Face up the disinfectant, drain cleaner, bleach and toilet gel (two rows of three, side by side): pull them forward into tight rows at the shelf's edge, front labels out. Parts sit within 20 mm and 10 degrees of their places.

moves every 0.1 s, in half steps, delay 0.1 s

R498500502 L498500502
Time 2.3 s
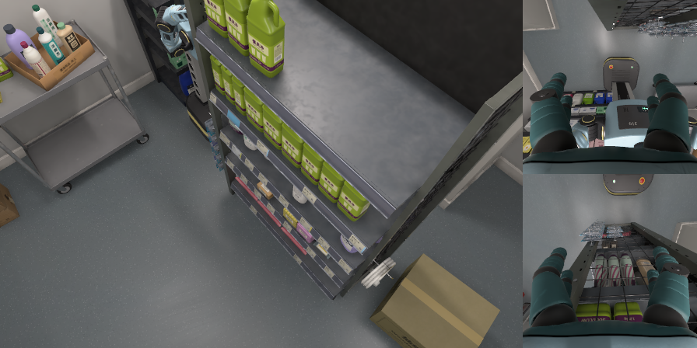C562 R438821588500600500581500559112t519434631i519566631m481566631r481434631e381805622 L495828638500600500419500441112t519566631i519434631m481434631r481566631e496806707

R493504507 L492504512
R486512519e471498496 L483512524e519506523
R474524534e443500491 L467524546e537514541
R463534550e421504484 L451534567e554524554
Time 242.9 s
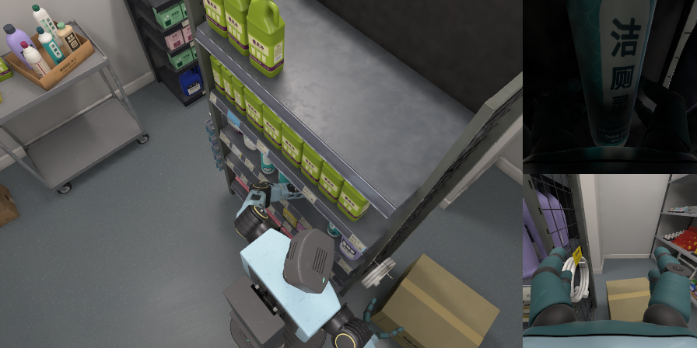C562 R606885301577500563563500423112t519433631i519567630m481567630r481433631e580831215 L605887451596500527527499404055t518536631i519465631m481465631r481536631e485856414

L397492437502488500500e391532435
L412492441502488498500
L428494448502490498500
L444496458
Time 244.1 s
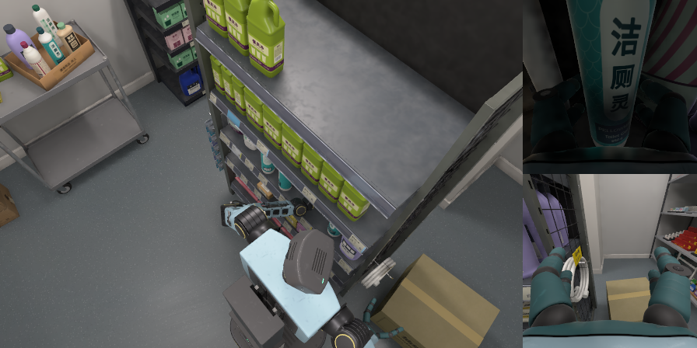C562 R606885301577500563563500423112t519433631i519567630m481567630r481433631e580831215 L580888436593500537537500407059t518538631i519463631m481463631r481538631e459863398

Lt500512500
Lt500506500i500493500m500493500r500507500
Lr500502500
hold
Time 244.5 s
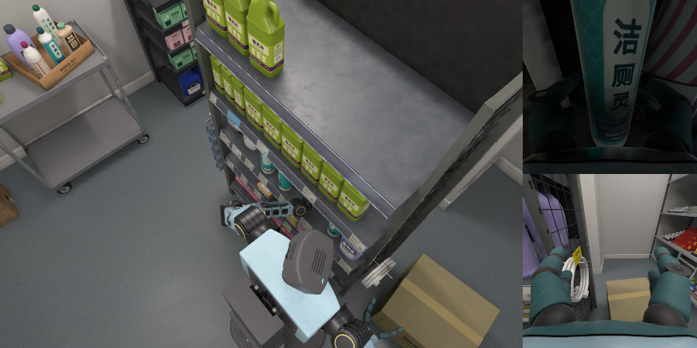C562 R606885301577500563563500423112t519433631i519567630m481567630r481433631e580831215 L580888436593500537537500407081t518550631i519452631m481452631r481549631e459863398

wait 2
L486500491500496500500
L470500484500492502500
L446500468500486500500
L430498455500480500500
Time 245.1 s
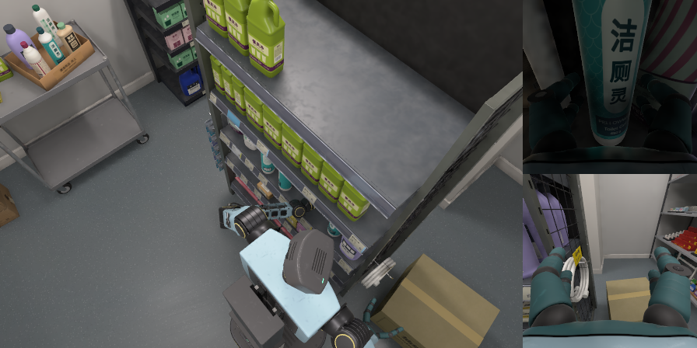C562 R606885301577500563563500423112t519433631i519567630m481567630r481433631e580831215 L577888435592500539539500408080t518549631i519452631m481452631r481549631e457864395

L414496438502470500500
L403490424502464500500
L401480414502458500500
L403468408502456500500
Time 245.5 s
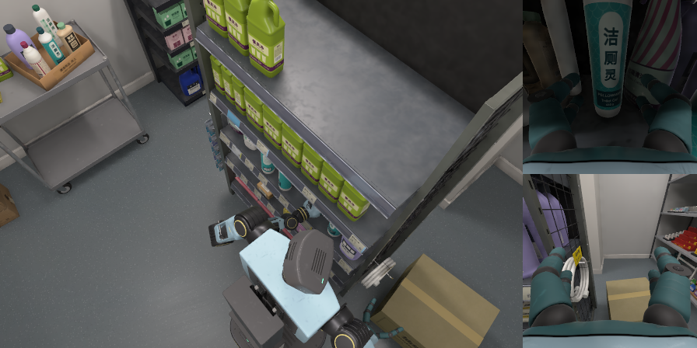C562 R606885301577500563563500423112t519433631i519567630m481567630r481433631e580831215 L564887425585501553553500415080t518549631i519452631m481452631r481549631e448865378

L411458404502454500500
L416454401500454498500i500499500m500499500
L422460400500452498500
L426468399502452498500
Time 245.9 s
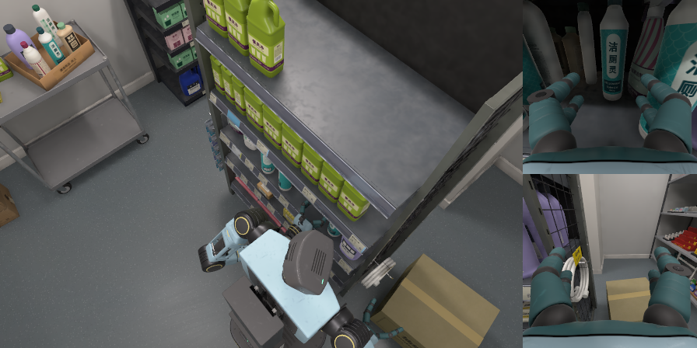C562 R606885301577500563563500423112t519433631i519567630m481567630r481433631e580831215 L549881409570501571571500430081t518549631i519452631m481452631r481549631e441860352

L434480405502456498500
L441488414502462498500
L453494430502468498500
L464498446502476500500
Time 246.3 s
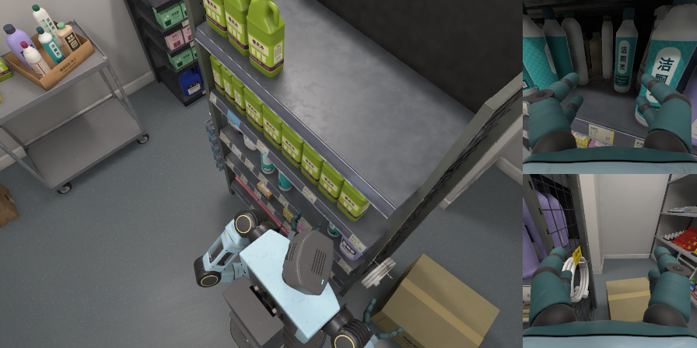C562 R606885301577500563563500423112t519433631i519567630m481567630r481433631e580831215 L538878395552501586586500448081t518549631i519451631m481451631r481549631e439852338

L479498466
L488500482
L495500495
L498500500500498498500
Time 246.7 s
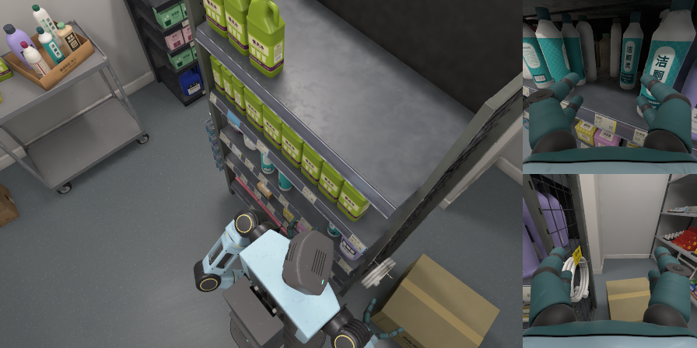C562 R606885301577500563563500423112t519433631i519567630m481567630r481433631e580831215 L534878389544500590590501456081t518549631i519451631m481451631r481549631e440849333

hold
hold
B499502500
B498510500
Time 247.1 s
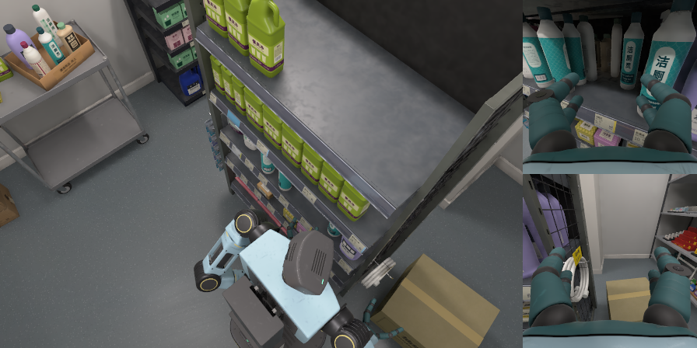C562 R606885301577500563563500423112t519433631i519567630m481567630r481433631e580831215 L534878389544500590590500456081t518549631i519451631m481451631r481549631e440849333

B496521500
B493532500
B491542499
B489550499
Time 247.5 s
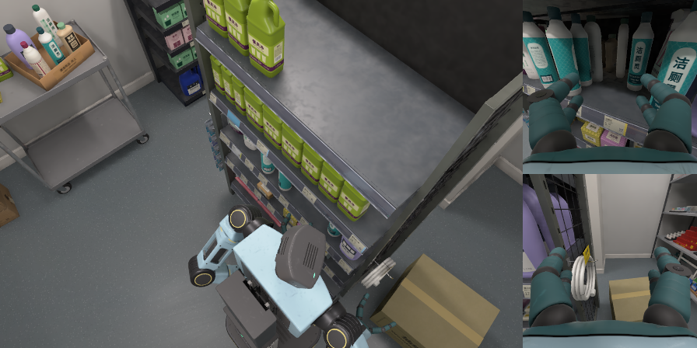C562 R598885307577500563563500423112t519433631i519567630m481567630r481433631e574831220 L526878396544500590590500456081t518549631i519451631m481451631r481549631e433849338

B488557499
B487562500
B486565500
B486565499
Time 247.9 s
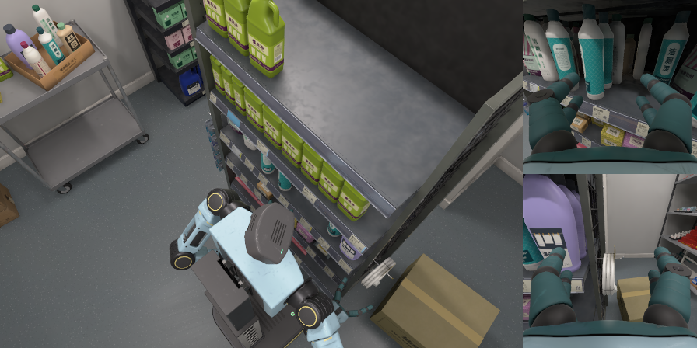C562 R578885323577500563563500423112t519433631i519567630m481567630r481433631e555831236 L507878412544500590590500456081t518549631i519451631m481451631r481549631e415849354

B486564499
B487562499
B488557500
B489550500
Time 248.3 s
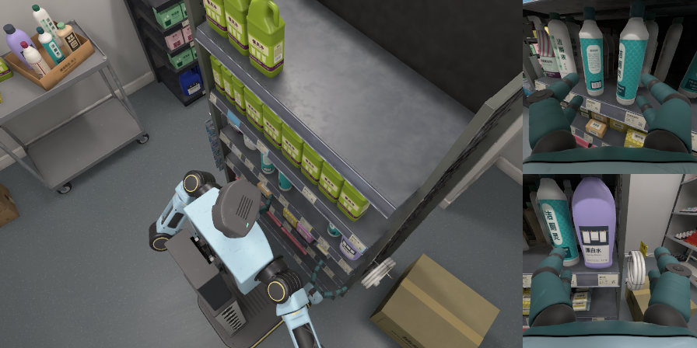C562 R556885341578500563563500422112t519433631i519567630m481567630r481433631e533831253 L485878429544500590590500456081t518549631i519451631m481451631r481549631e393849371

B491542500
L504500497 B493533499
B495522499
B498510500
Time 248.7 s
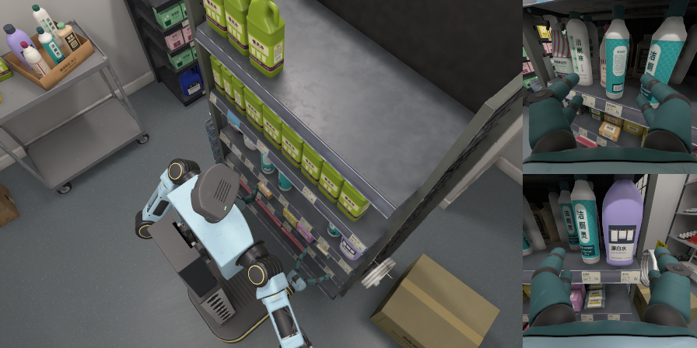C562 R542885352578500563563500422112t519433631i519567630m481567630r481433631e518831265 L471878440544500590590500456081t518549631i519451631m481451631r481549631e378849384

hold
hold
hold
hold
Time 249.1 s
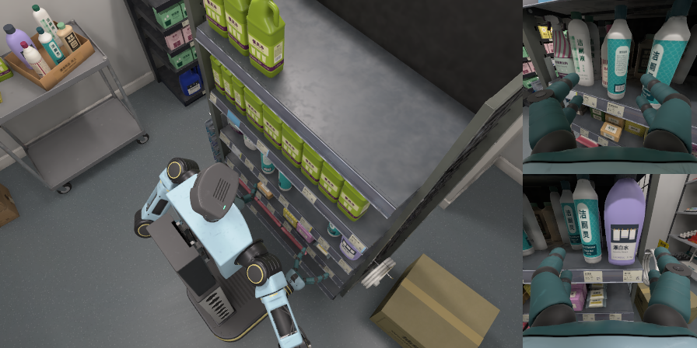C562 R542885352578500563563501422112t519433631i519567630m481567630r481433631e516831267 L471878441544500590590500456081t518549631i519451631m481451631r481549631e376849385

hold
L509500514
L526500525
L543500542
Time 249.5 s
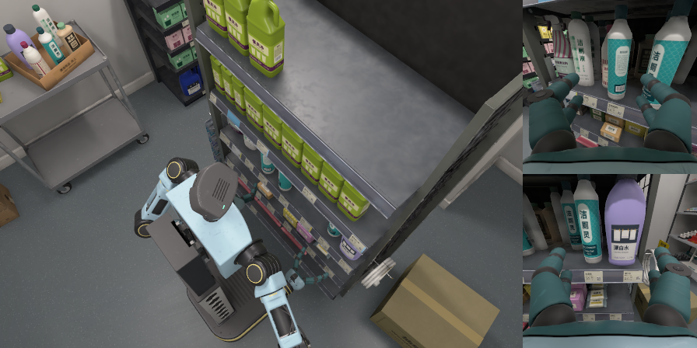C562 R542885352578500563563500422112t519433631i519567630m481567630r481433631e516831267 L472878442544500590590500456081t518549631i519451631m481451631r481549631e377849385

L554502552
L554500556
L552500553
L544500544
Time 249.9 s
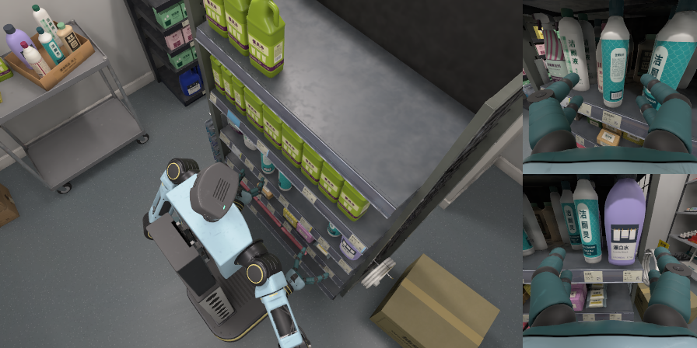C562 R542885352578500563563500422112t519433631i519567630m481567630r481433631e516831267 L480878449544499590590500456081t518549631i519451631m481451631r481549631e384855385

L534500536
L521500524
hold
hold
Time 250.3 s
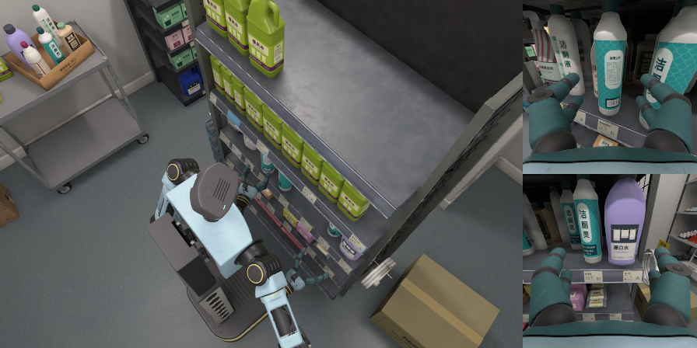C562 R542885352578500563563500422112t519433631i519567630m481567630r481433631e516831267 L485878455544499590590500456081t518549631i519451631m481451631r481549631e390859385

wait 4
L498502502
L499502504
hold
hold
hold
L509500523
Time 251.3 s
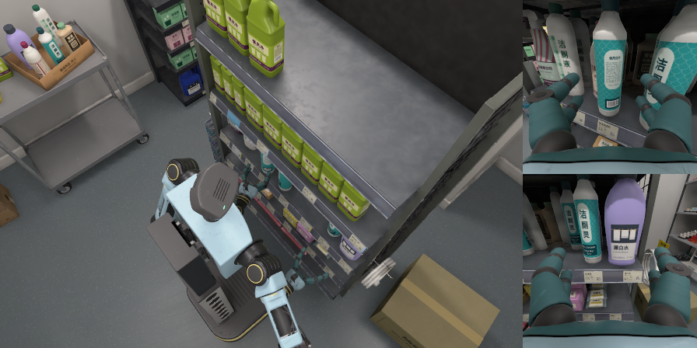C562 R542885352578500563563500422112t519433631i519567630m481567630r481433631e516831267 L486878455544500590590500456081t518549631i519451631m481451631r481549631e390859385

L520500547
L534500575e541538532
L541500592e552544542
L544500595e556542544
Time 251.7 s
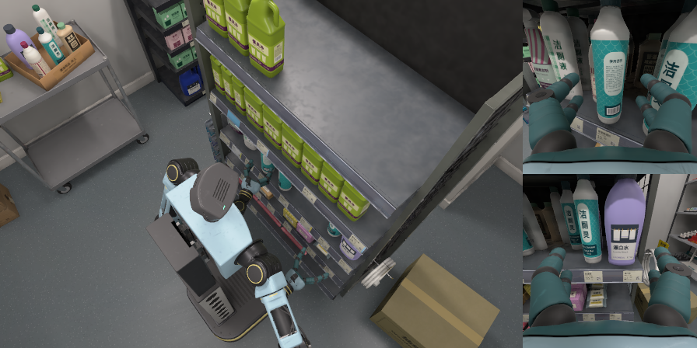C562 R542885352578500563563500422112t519433631i519567630m481567630r481433631e516831267 L489878463544499590590500456081t518549631i519451631m481451631r481549631e394862387

L541498588e558532533
L533498569e550524524
L523498552498500500500e539516519
L513498534
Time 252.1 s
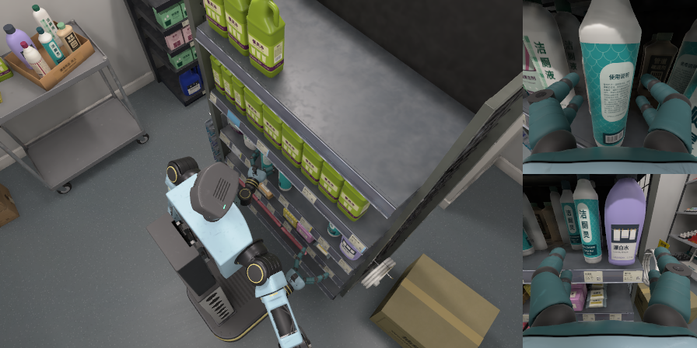C562 R542885352578500563563500422112t519433631i519567630m481567630r481433631e516831267 L496878476544499590590500456081t518549631i519451631m481451631r481549631e403868393

hold
hold
Lt500493501i500505500m500505500r500495500
Lt500487501i500511500m500511500r500489500
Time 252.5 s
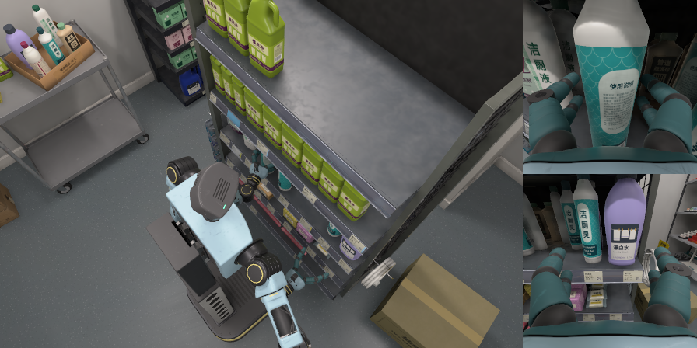C562 R542885352578500563563500422112t519433631i519567630m481567630r481433631e516831267 L497878479544500590590500456081t518549631i519451631m481451631r481549631e406869394

Lt500487500i500511500m500511500r500489500
Lt500489500i500511500m500511500r500489500
Lt500501500i500511500m500511500r500489500
Lt500494499i500509499m500508499r500492499
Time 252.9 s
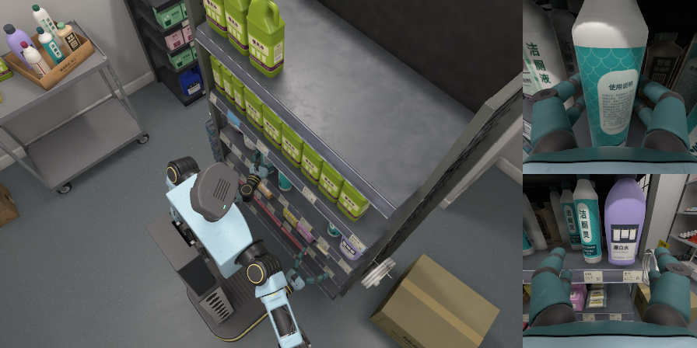C562 R542885352578500563563500422112t519433631i519567630m481567630r481433631e516831267 L497878479544500590590500456059t518537631i519462631m481462631r481537631e406869394

Lt500484497i500522496m500522496r500479496
Lt500474493i500534490m500534490r500465490
Li500535490m500534490
L498496500r500466490
L498490500i500534490
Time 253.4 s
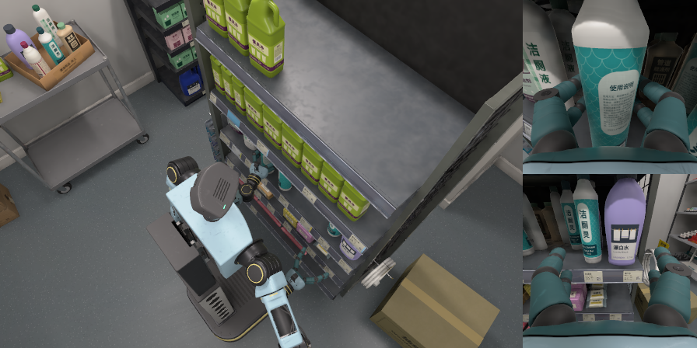C562 R542885352578500563563500422112t519433631i519567630m481567630r481433631e516831267 L497878479544500590590500456055t518535631i519464631m481464631r481535631e406869394

hold
hold
hold
hold
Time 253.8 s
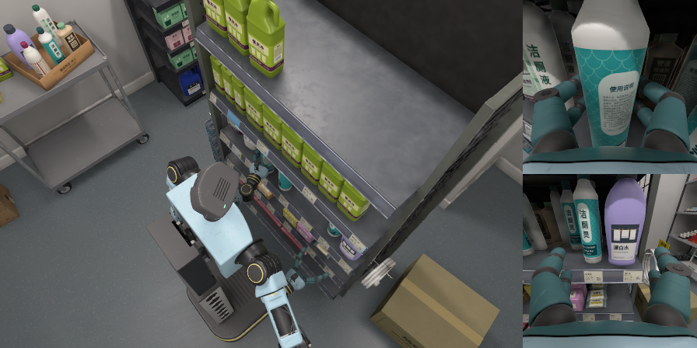C562 R542885353578500563563500422112t519433631i519567630m481567630r481433631e516831267 L497877479544500590590500456055t518535630i519464631m481464631r481535631e406869394

hold
R496500501500492500500 L496496489500506500500
R496500501498484498500 L495496476500512500500
R495500503498472498500 L493498458500522500500
R495498503498464500500 L493498444500530500500
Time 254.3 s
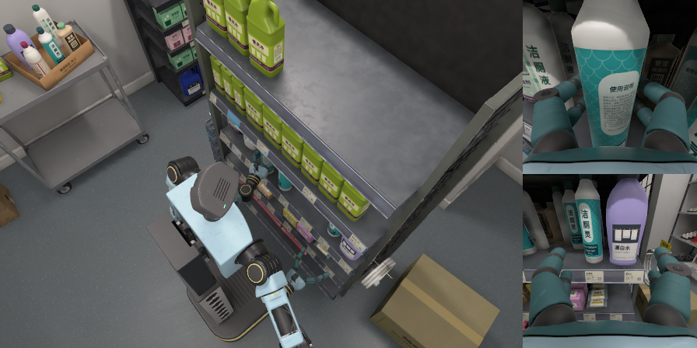C562 R542885353576500566566500424112t519433631i519567630m481567630r481433631e517830267 L497877478546500589589500454055t518535630i519464631m481464631r481535631e404869394

R495498503500456500500 L491496428500540500500
R495500505500454500500t500503501i500497501m500497501r500503501 L493496418500546500500
R493502506500452500500t500506502i500491503m500491503r500510503 L494496413500550500500
R493504507500452500500t500504500i500497500m500496500r500505500 L496498411500550500500
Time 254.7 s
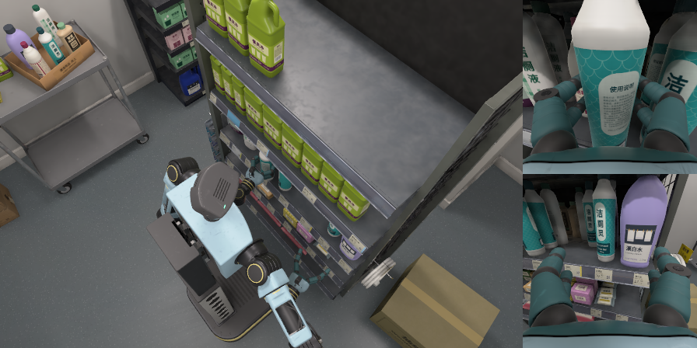C562 R541885354559500580580500441112t519433631i519567630m481567630r481434631e526823269 L497877467562500578578500438055t518535630i519464631m481464631r481535631e392866396

R493508507500450500500t500504501i500493502m500493502r500505502 L500498412500552500500
R495514507500450500500t500510502i500483503m500483503r500515503 L506498411500552500500
R495518507500450500500t500504499i500497499m500497499r500502499 L513498414500552500500
R495522507498450500500t500502499i500500498m500500498r500499498 L519498414500552500500
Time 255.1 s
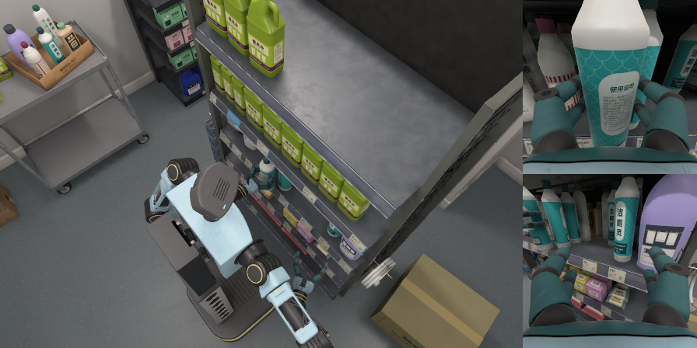C562 R540886355536500593593500464101t519440632i519558633m481558633r481442633e531819271 L497877453581500558558500419054t518535630i519465631m481464631r481535631e379861405

R495524507498450500500t500500498i500503497m500503497r500496497 L521498416500552498500
R495526507498450500500t500503500i500499499m500499499r500500499 L523498416500552498500
R495526507498450498500t500504500i500496500m500496500r500503499 L525498415500552500500
R495524507498452498500t500505500i500495500m500495500r500504500 L526498417500552500500
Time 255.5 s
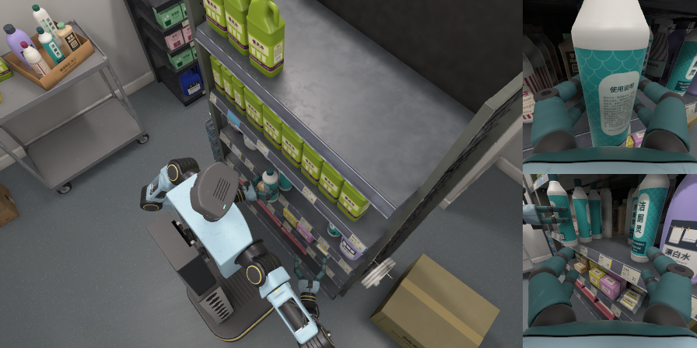C562 R538890357508500600600500492095t519444631i519556631m481556631r481443632e531820272 L501877438594500533533500406054t518535630i519465631m481464631r481535631e375859418

R495522507498452500500t500504500i500495500r500504500 L528498417500552500500
R496518509498450500500m500497500r500504500 L528498417500554500500
R496514509498450500500t500505501i500492501m500492501r500508501 L526498417502554500500
R496508511498450500500t500511501i500483501m500483501r500517501 L526498419502552500500
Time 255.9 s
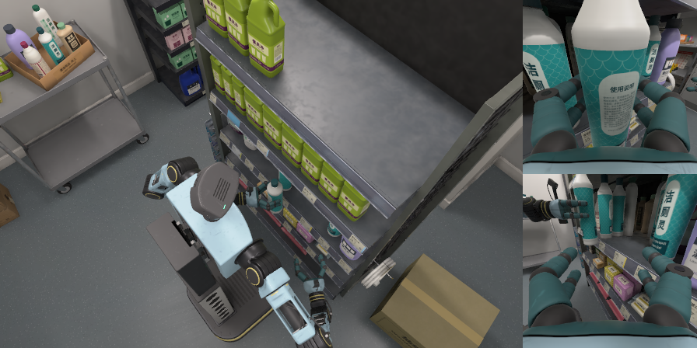C562 R537894358481500598598500519085t519449631i519551631m481551631r481447631e530826273 L506877424600500505505499400054t518535630i519465631m481464631r481535631e377860432

R494504509498452500500t500502500i500496500m500497500r500503500 L526498419502552500500
R494502509498452498500t500497499i500505499m500505499r500497499 L526498419500552500500
R494502509498456498500r500492499 L526498419500554500500
R496500509498460498500 L526498419500554500500
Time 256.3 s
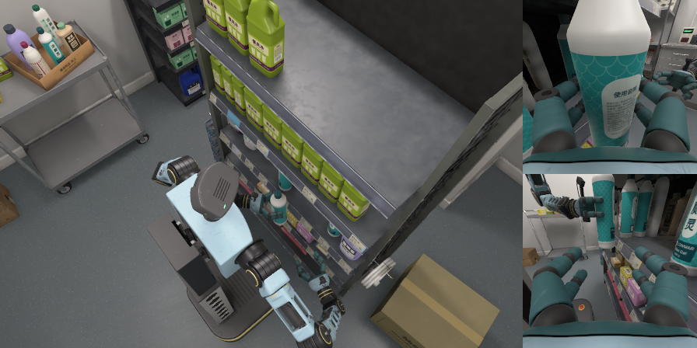C562 R536895359456500590590500544073t519454632i519543632m481544632r481455632e531832276 L511877410597500477477500403051t518533630i519466631m481466631r481534631e387860447

R495500507500468500500 L527498421500552502500
R495498505500476500500 L527498421502552502500
R495498503500486500500 L526498419502552502500
L527498421502552500500
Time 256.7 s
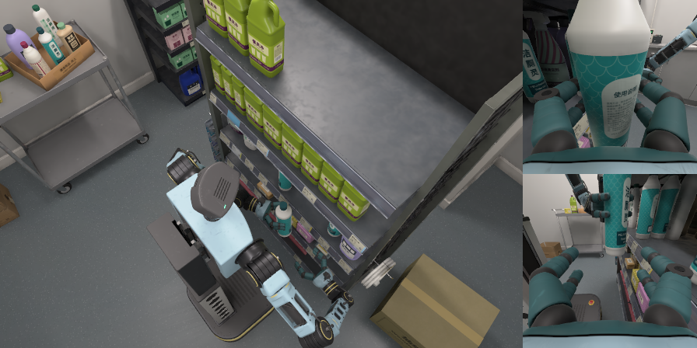C562 R535895360439500579579500561083t519451631i519549631m481550631r481450631e533837281 L515877396587499451451499413051t518533630i519466631m481466631r481534631e404858462

L526498427502548500500t501479496r500467489
L522498436502544502500
L518496447502536502500
R495498503 L512496461502528500500
